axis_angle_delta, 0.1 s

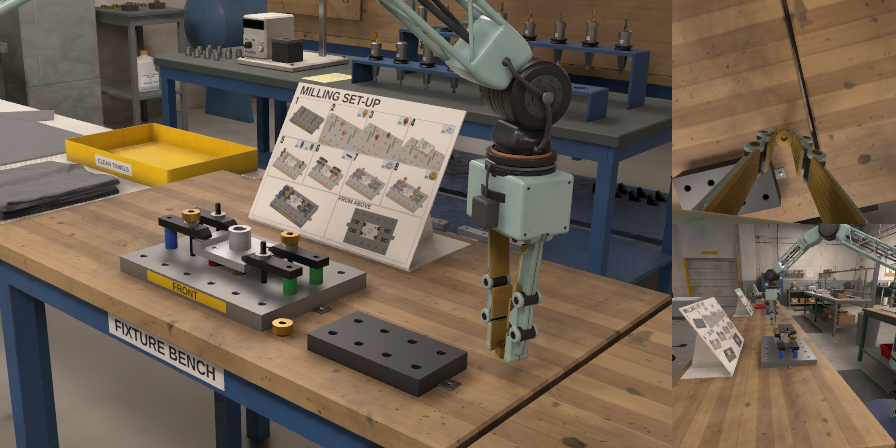R 865 -481 900, 1 0 -100, -37 -93 0, 29. Camera -124 -1056 1436, 70 63 -32, 67 -74 1

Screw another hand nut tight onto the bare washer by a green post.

position: -0.4 2.7 3.5; rotation: -0.02 0.10 0.99 7.0; gripper: 0.0
